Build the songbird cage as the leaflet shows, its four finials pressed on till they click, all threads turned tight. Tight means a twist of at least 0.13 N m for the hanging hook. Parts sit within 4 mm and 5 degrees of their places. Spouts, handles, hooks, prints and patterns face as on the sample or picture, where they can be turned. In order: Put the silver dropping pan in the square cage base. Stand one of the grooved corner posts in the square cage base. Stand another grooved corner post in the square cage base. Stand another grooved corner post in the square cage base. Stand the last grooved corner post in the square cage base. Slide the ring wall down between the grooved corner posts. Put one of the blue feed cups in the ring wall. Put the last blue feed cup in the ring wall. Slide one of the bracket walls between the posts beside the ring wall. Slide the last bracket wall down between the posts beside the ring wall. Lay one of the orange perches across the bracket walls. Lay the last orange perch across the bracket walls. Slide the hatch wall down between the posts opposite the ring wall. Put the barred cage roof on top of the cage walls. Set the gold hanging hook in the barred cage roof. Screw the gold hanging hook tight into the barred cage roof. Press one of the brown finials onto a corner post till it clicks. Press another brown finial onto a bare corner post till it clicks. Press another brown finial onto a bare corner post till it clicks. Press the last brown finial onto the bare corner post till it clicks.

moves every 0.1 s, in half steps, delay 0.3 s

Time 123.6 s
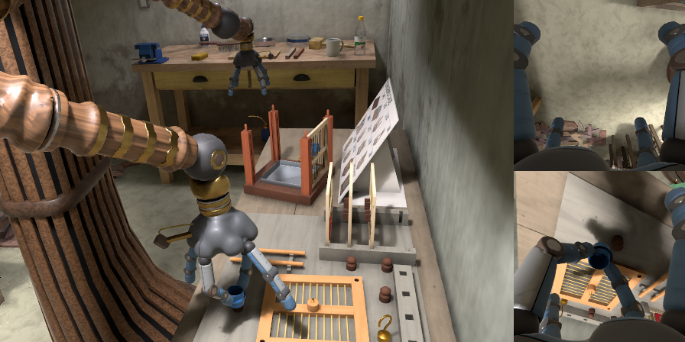C527 R481647423510599494553500585028t500476678i616500677m500524678r378500675e407523369 L481645767500600500562500422195t500610679i610500679m500390679r390500679e467557665

R531456592r501500500e578512524
R531456592e581514530
R531456592e584512533
R530456592m499489495r503500501
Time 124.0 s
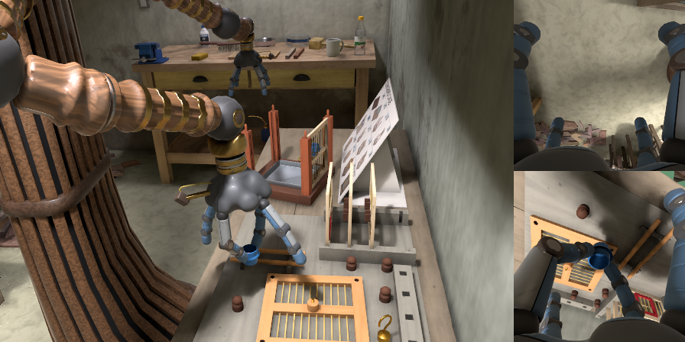C527 R490636446510599493554500584028t500476678i615500677m500524678r381500676e422526373 L482645767500600500562500421195t500610679i610500679m500390679r390500679e467557665

R531456592
R531458592
R531458592
R531458590e584508559
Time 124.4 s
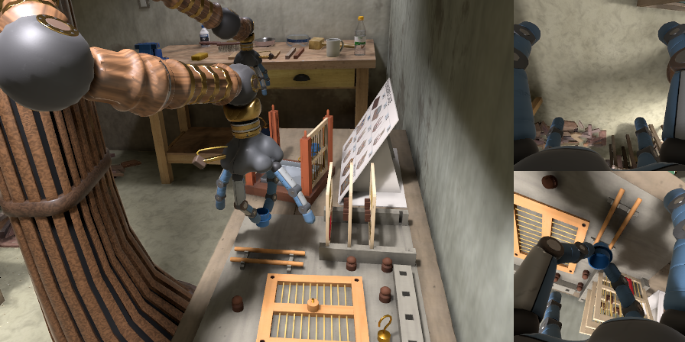C527 R496628464510599493554500584028t500476678i615500677m499524678r383500677e440528381 L482645767500600500562500421195t500610679i610500679m500390679r390500679e467557665

R531460592e586502565
R530462594e585500572
R532462594
R532462594500502498500
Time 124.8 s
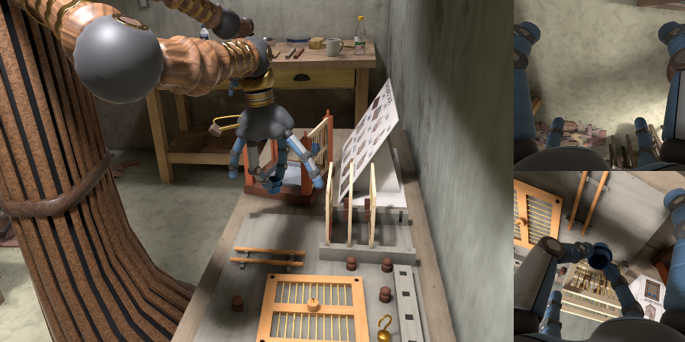C527 R505618487510599493554500584028t500476678i615500677m499524678r384500677e459530394 L482645767500600500562500421195t500610679i610500679m500390679r390500679e467557665

R531462592
R531462592502500500500e566492583
R531462592e563486584
R532462594m501490495e559486589
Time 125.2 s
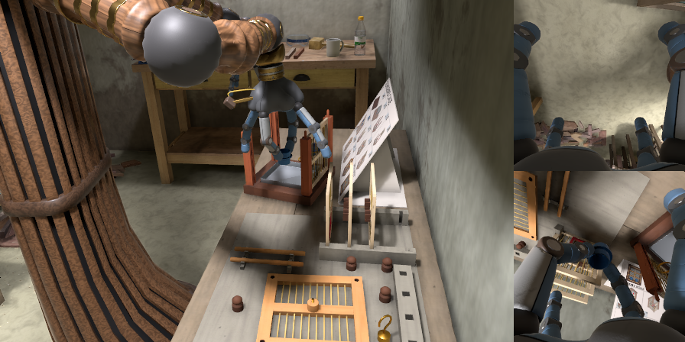C527 R512610508510599493554501584028t500476678i615500677m499524678r384500677e475530411 L482645767500600500562500421195t500610679i610500679m500390679r390500679e467557665

R532470596e554490594
R532480596e546496595
R532498596e538504597
R529518590e530512594
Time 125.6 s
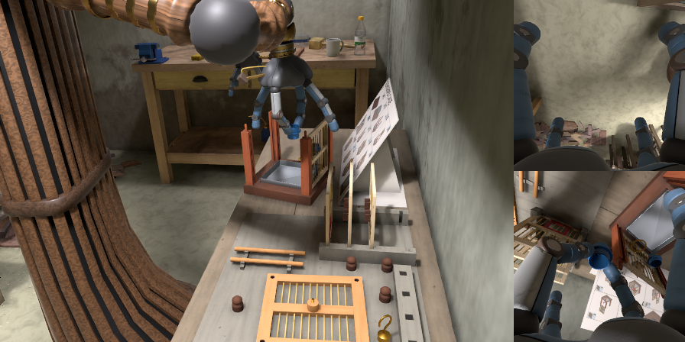C527 R520603529509599493554501584028t500476678i615500677m499524678r384500677e488527430 L482645767500600500562500421195t500610679i610500679m500390679r390500679e467557665

R523552567502502498500e516524576
R514580540e504536552
R505594515
R498590500
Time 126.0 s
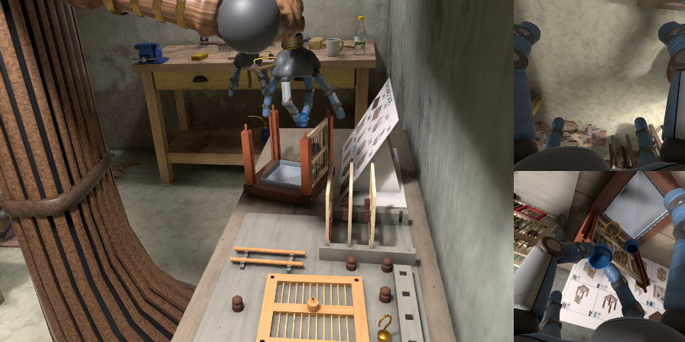C527 R526610547509599493555501583028t500476678i615500677m500524678r384500677e495529449 L482645767500600500562500421195t500610679i610500679m500390679r390500679e467557664

R497570494
R497548494
R497524496
hold
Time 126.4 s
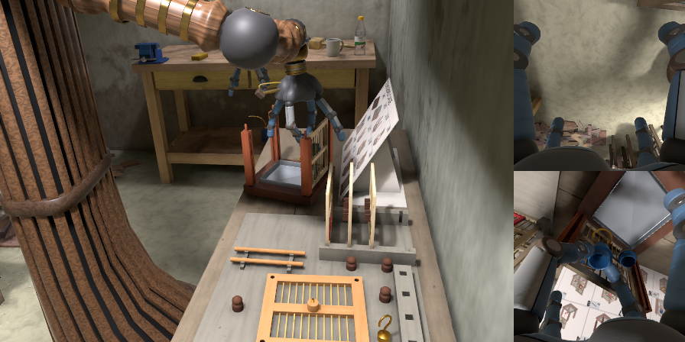C527 R527626549510599493555500583028t500476678i615500677m500524678r384500677e493539454 L482645767500600500562500421195t500610679i610500679m500390679r390500679e467557664

hold
hold
hold
R498502498
R498508498502500502500
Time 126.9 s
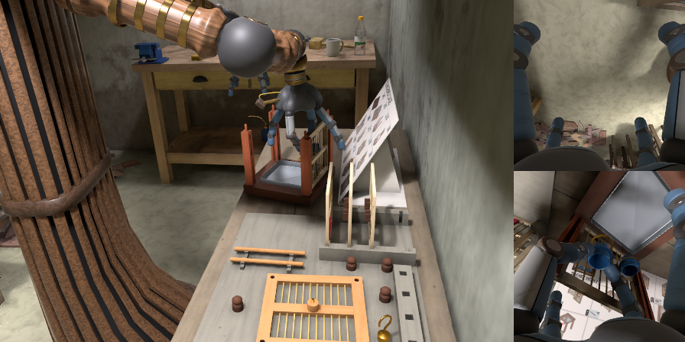C527 R526629548510599493555500583028t500476678i615500677m500524678r384500677e492541454 L481645767500600500562500421195t500610679i610500679m500390679r390500679e467557664

R498510498
R497510496502500502500
R496510499e501500506
R498510498
R498508498
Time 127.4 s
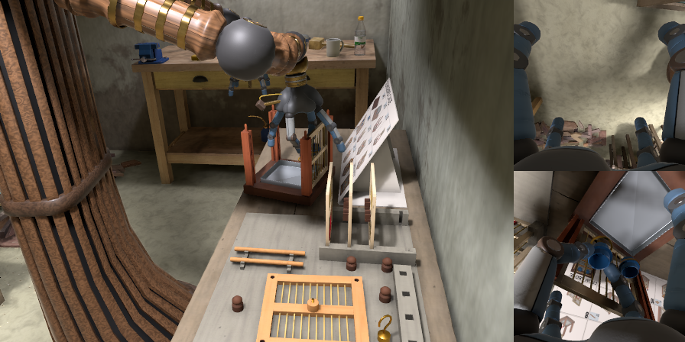C527 R527631549509599495555499583028t500476678i615500677m500524678r384500677e491542453 L482645767500600500562500421195t500610679i610500679m500390679r390500679e467557664

R498508498
R498508498
R498510498
R498510498
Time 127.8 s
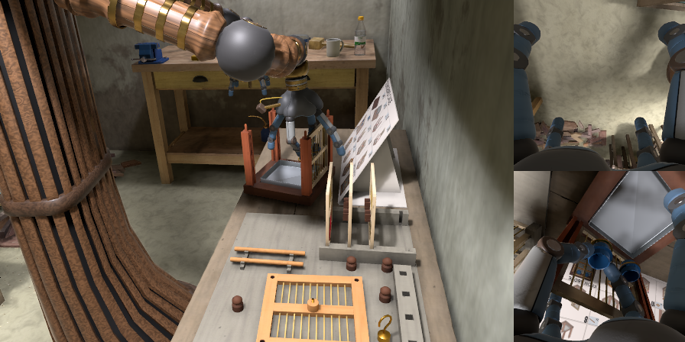C527 R526634549509599495555499583028t500476678i615500677m500524678r384500677e491542454 L482645767500600500562500421195t500610679i610500679m500390679r390500679e467557664

R497508496
R497508496
R498508498
R498506498
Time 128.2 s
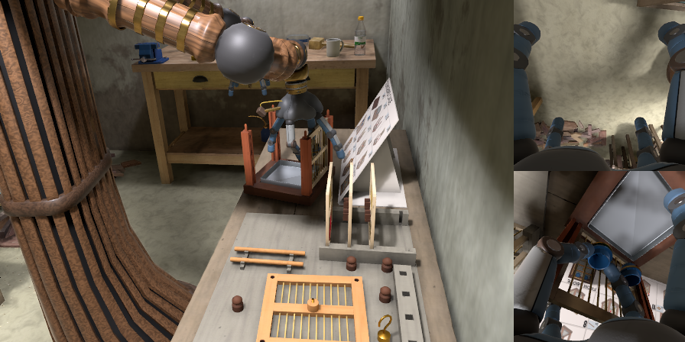C527 R526636548509599495555499583028t500476678i615500677m500524678r384500677e490544454 L482645767500600500562500421195t500610679i610500679m500390679r390500679e467557664

hold
hold
Rt500504498m500493497
Rt500501499m500498499
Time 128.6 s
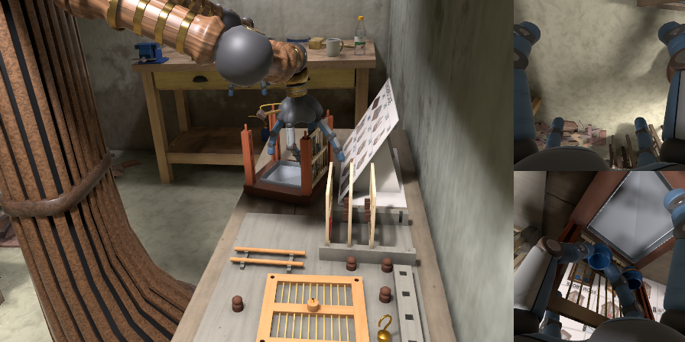C527 R526638548509599495555499583028t500476678i615500677m500524678r384500677e490544454 L481645767500600500562500421195t500610679i610500679m500390679r390500679e467557664

Rt500499500m500501500
Rt500499500m500502500
Rt500498500m500502500
Rt500497500m500502500
Rt500494500i510500495m500506500r490500495
Rt500494500i520500489r483500491
Rm500504501r483500490
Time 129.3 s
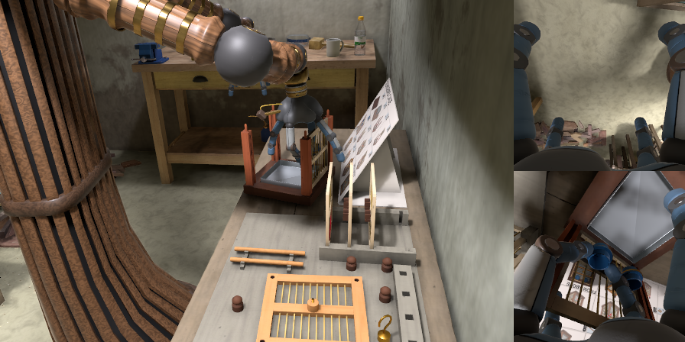C527 R526638548509599495555499583033t500473678i615500677m499526678r384500677e490545454 L482645767500600500562500421195t500610679i610500679m500390679r390500679e467557664

Rt500499501i514500491r484500489
Ri511500492r486500490
Ri510500493r490500492
Ri507500494m500501500r494500495
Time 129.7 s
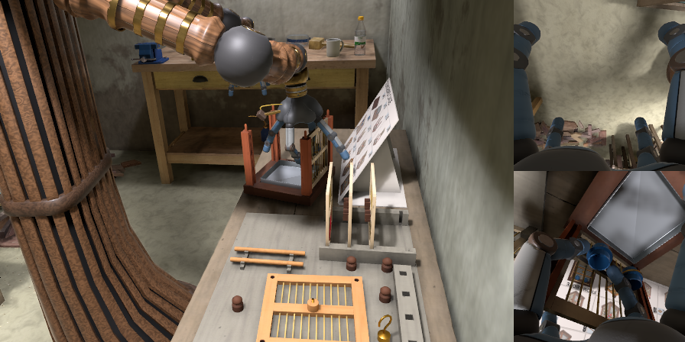C527 R526638548509599495555499583044t500467679i637500665m499532679r363500665e490545454 L482645767500600500562500421195t500610679i610500679m500390679r390500679e467557664

hold
R500492498
R498472498
R498448498
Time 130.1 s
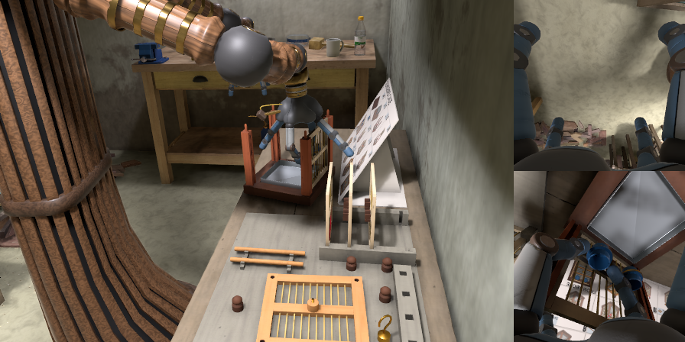C527 R526638548509599495555499583045t500468679i645500658m499532679r355500658e490545454 L482645767500600500562500421195t500610679i610500679m500390679r390500679e467557664

R498424498i501500500e515462495
R498410498e517452495
R498406498e516454497
R498416498e514460499
